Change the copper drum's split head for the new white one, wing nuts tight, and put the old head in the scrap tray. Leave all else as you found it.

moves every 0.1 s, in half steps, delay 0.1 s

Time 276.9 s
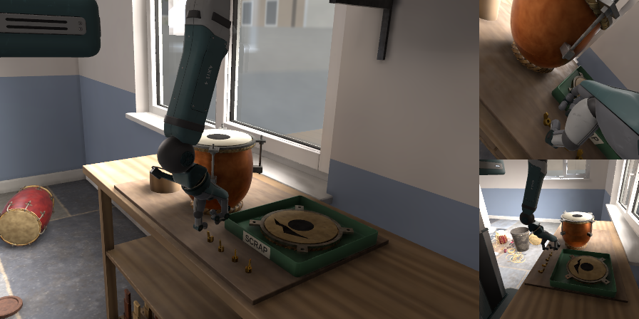C517 R486607471500600500571500571013t517527606i517567608m507544574e483469463

R500466500
hold
hold
hold
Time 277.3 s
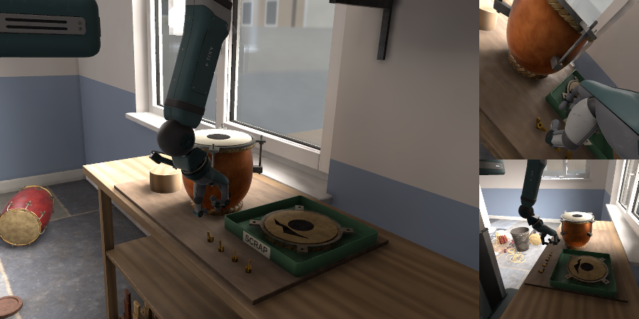C517 R486603471500600500571500571013t517527606i517567608m507544574e483465463

R500538500
R499572498
R499580498
R500564500
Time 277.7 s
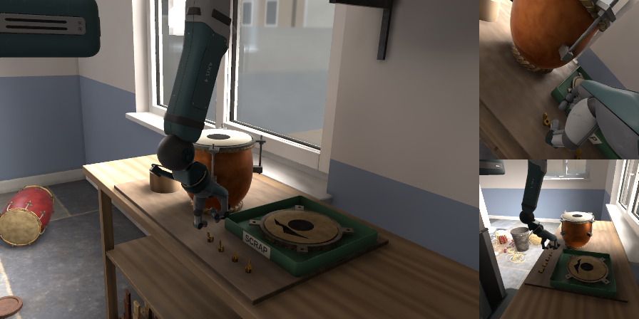C517 R486613471500600500571500571013t517527606i517567608m507544574e483472463

R498542499
R499524498
R500512500
hold
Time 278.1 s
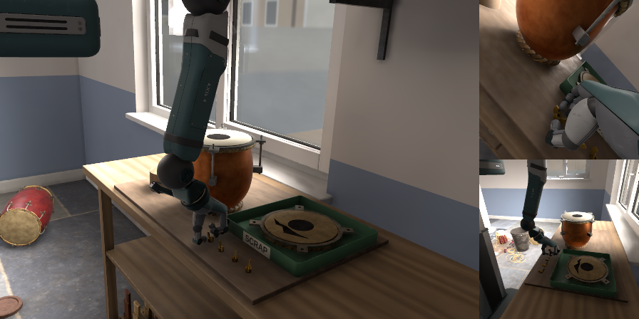C517 R486621471500600500571500571013t517527606i517567608m507544574e482482461

hold
R501500498
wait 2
Rt501504500i501495500
hold
Ri501495500
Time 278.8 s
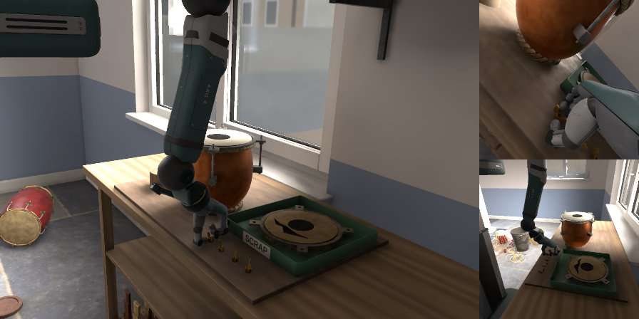C517 R486621471500600500571500571012t517528606i517566608m507544574e482482461

Rt500502500i500495500
Rt499502500i500495500
Rt500502500i501495500
Rt500503500i501495500
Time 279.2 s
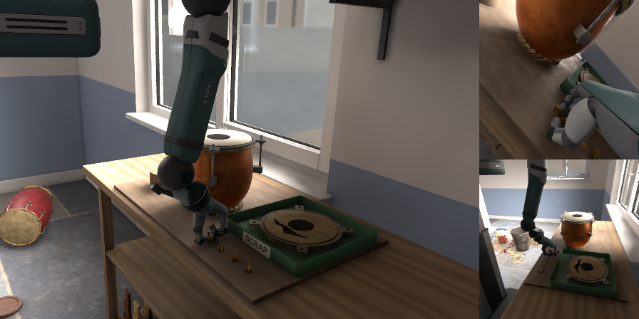C517 R486621471500600500571500571005t518532606i518559608m507544574e482482461

Rt500499499i500499499
Rt500501499i500498498m500500499
Rt501504498i501496497m500500497
Rt501506498
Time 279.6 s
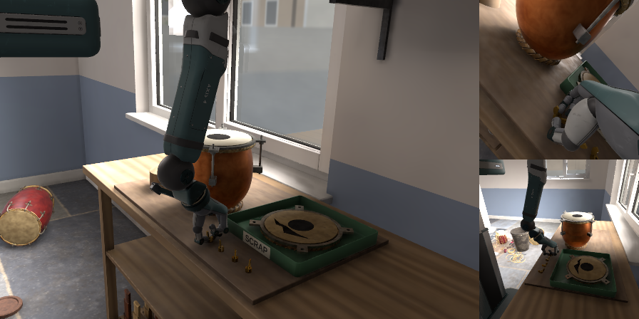C517 R486621471500600500571500571003t517532606i518557608m507544573e482482461

Ri501495498m500500497
Rt500505498i501494497m500500497
Ri501493497m500500497
Rm500500497
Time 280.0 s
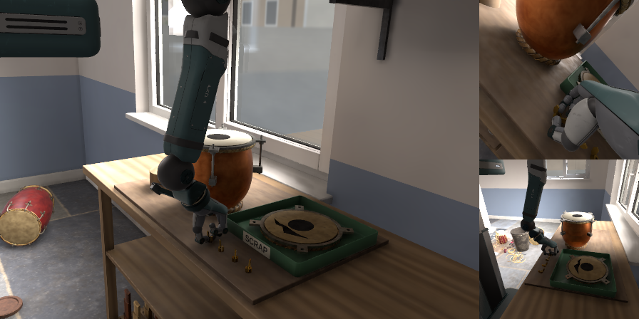C517 R486621471500600500571500571002t518534606i519557608m507544570e482482461

hold
Rm500500497
R500496500
R500492500
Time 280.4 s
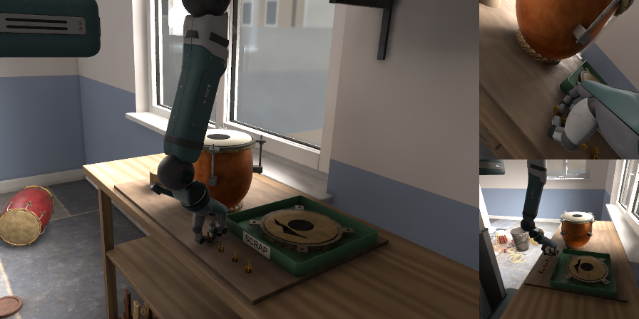C517 R486621471500600500571500571002t518534606i519557608m507544566e482482461

R500484500m500501497
R500472500
R500436500
R500398500
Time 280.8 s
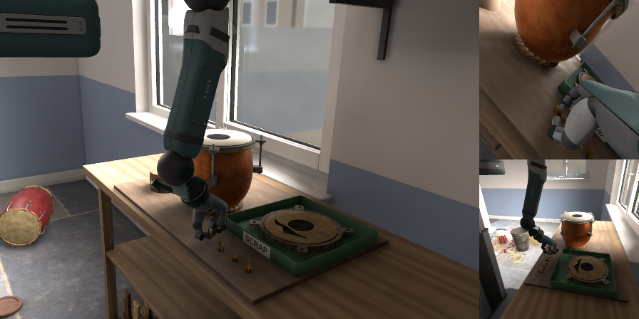C517 R486616471500600500571500571002t518534606i519557608m507545563e483475462

R500378500
R500374500
R500374500
R499374502
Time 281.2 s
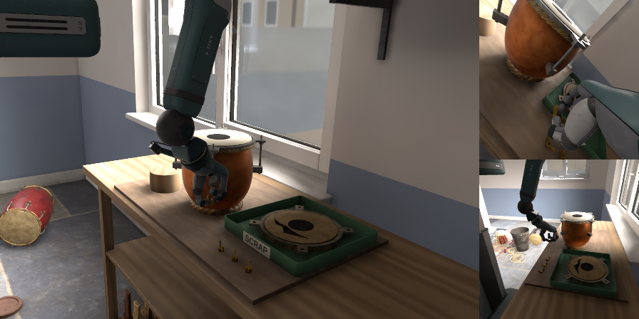C517 R486591471500600500571500571002t518534606i519557608m507545563e482449462

R500376508500498500500
R500384521500496500500
R501406551500490500500
R501432580499486502500
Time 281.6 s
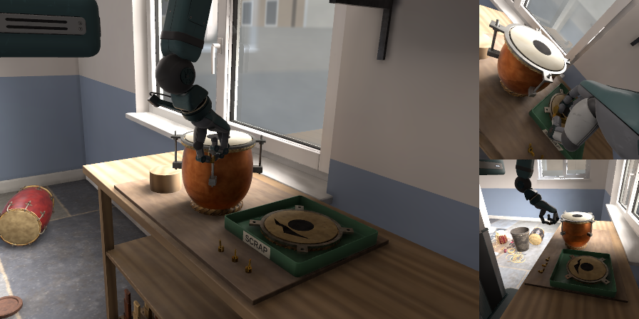C517 R486569473500600500570500572002t518534606i519557608m507545563e477429458

R498468602499482502500
R494494603500482500500
R491504569500486500500
hold
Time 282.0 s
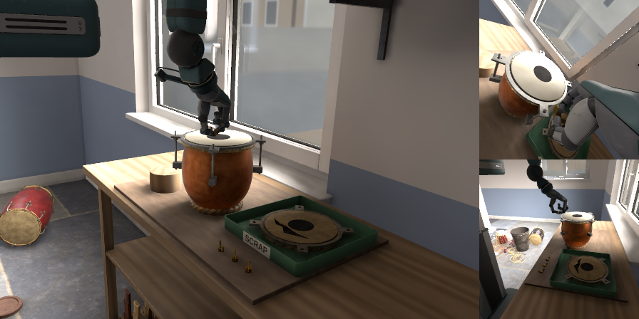C517 R486560492500600500561500579002t518534606i519557608m507545563e467420461

R497500503
hold
R500504500
R500516500
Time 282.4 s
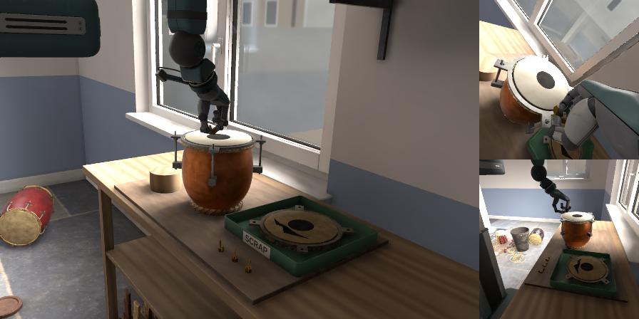C517 R485560495500600500559500581002t518534606i519557608m507545563e466420462

R501526498
R502526499
R502520501
R500514500
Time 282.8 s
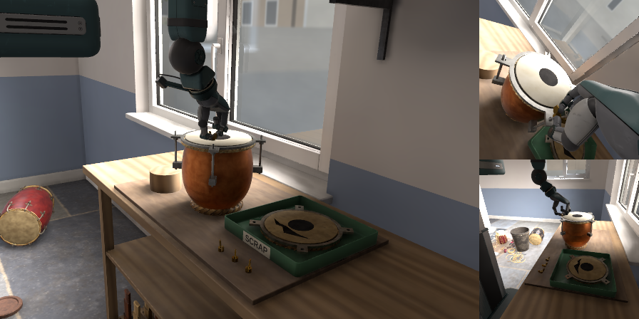C517 R485565495500600500559500581002t518534606i519557608m507545563e467424464

R498512499
hold
R500504500
hold
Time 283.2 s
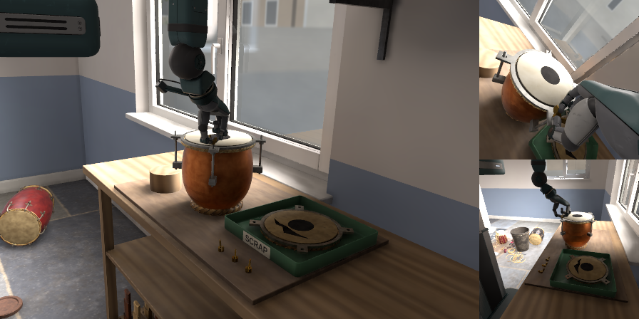C517 R485567495500600500559500581002t518534606i519557608m507545563e468426465

hold
R502502501
R504500501
R501500502
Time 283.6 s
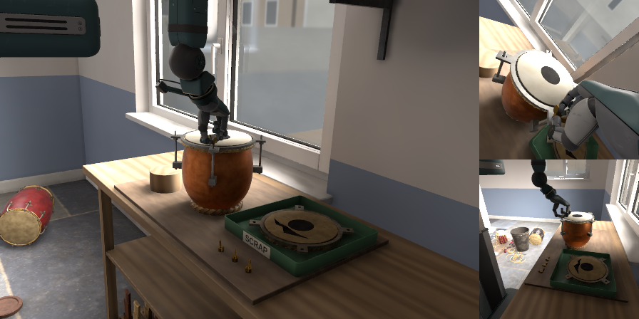C517 R485567495500600500559500581002t518534606i519557608m507545563e468426465

R499500502
R496500499
hold
R497500497
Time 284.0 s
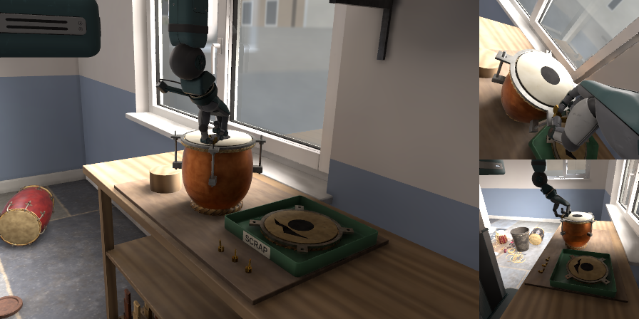C517 R485567495500600500559500581002t518534606i519557609m507545563e468426465

R499500496
hold
R503502497500502500500
hold
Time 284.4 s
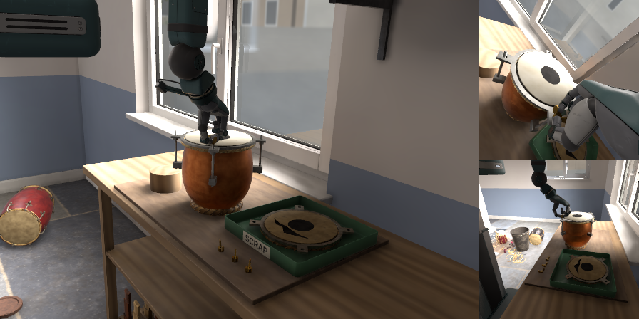C517 R485567495500600500559500581002t518534606i519557609m507545563e468426464

R504502499
R503500503
hold
R499500502
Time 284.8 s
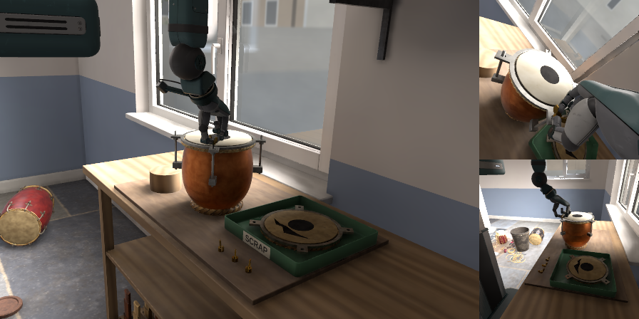C517 R486567495500600500559500581002t518534606i519557609m507545563e468426464

R498500499
R498502499
hold
hold
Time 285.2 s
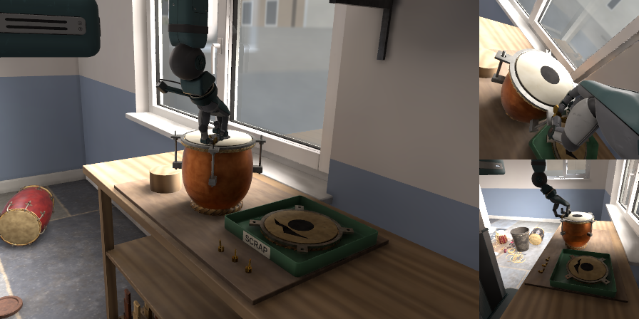C517 R486567495500600500559500581002t518534606i519557609m507545563e468427465

hold
R498504499
R498510499
hold
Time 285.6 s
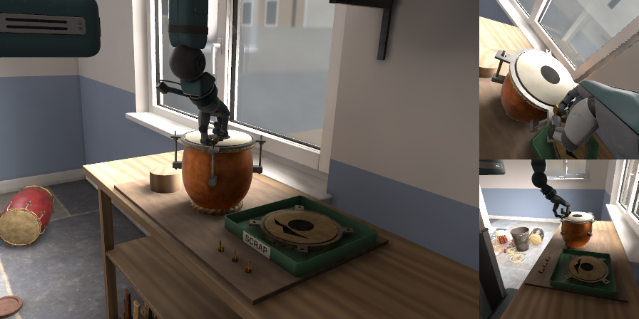C517 R486568495500600500559500581002t518534606i519557609m507545563e468427465

hold
hold
Rt501503499i501494497
Rt500501500i500498499
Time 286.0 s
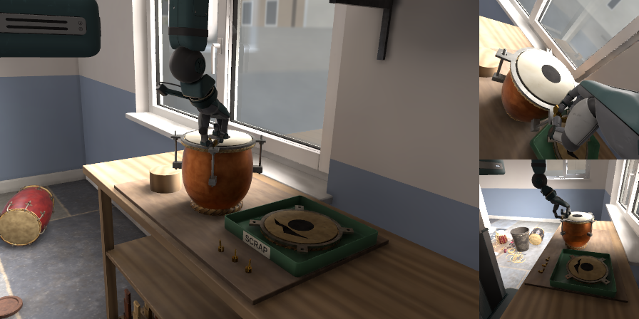C517 R486569495500600500559500581002t518534606i519557609m507545563e468428465

Rt500499500i500501500
Rt500496501i500503500
Rt500494501i500505500
Rt500492501i499510499m500499505
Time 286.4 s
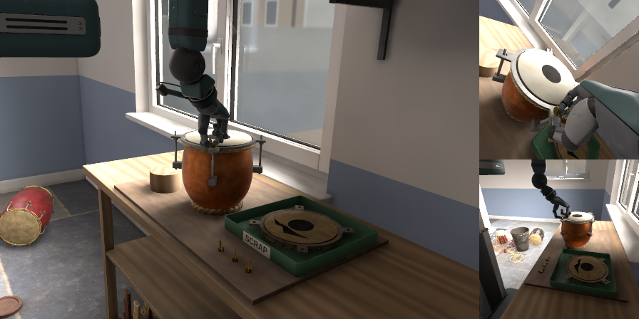C517 R485569495500600500559500581004t517532607i519559609m507545563e468428465

Rt500497499i499507499m500498507
Ri499504499m500499509
hold
Rm499501504
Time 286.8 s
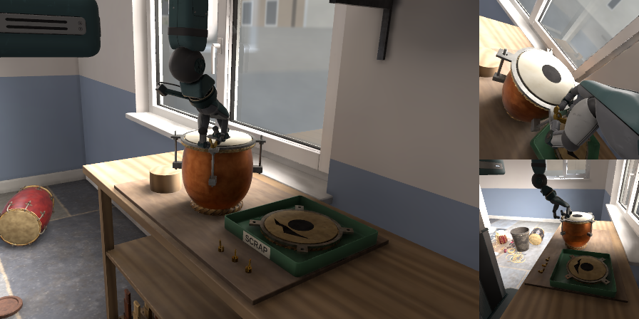C517 R485569495500600500559500581013t517527606i518567608m507543571e468428465

hold
Rm500500502
hold
R500492500
R500480500
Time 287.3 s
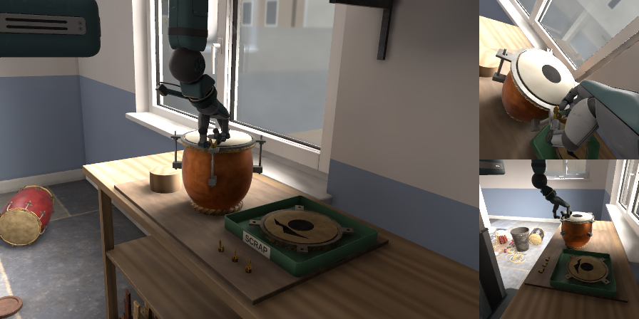C517 R485569495500600500559500581013t518527606i518567608m506543574e468428465

R500464500
R503456490
R517464451500510500500
R533480408500522500500
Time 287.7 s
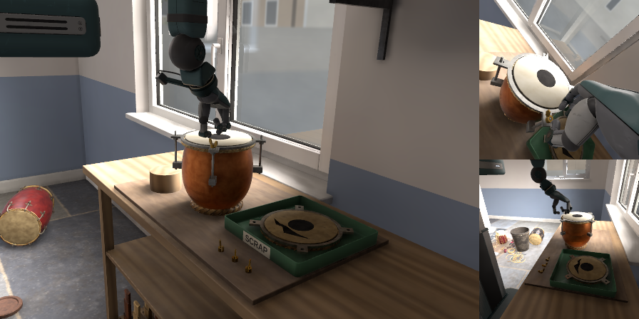C517 R486561493500600500560500580013t518527606i518567608m507543574e467422462

R536492381500528500500
R531502380500528500500
R520530393500526500500
R511564411498522499500
